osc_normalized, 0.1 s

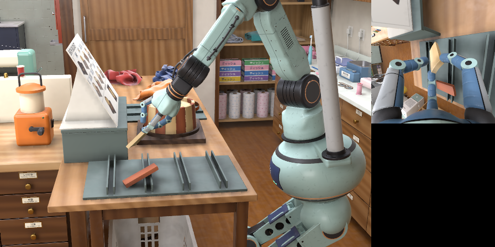R 482 186 155, 57 -32 -76, -63 42 -65, 31, tips 0 -19 143, 24 10 145, -23 9 145. Base. Camera 374 1690 633, -1 -95 -30, -100 1 0

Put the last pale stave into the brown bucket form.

[0.006, -0.046, 0.044, 0.018, 0.025, -0.192, 0.78, 0.000, 0.000, 0.000, 0.000, 0.000, 0.000, 0.000, 0.000, 0.000, 0.000, 0.000, 0.000]
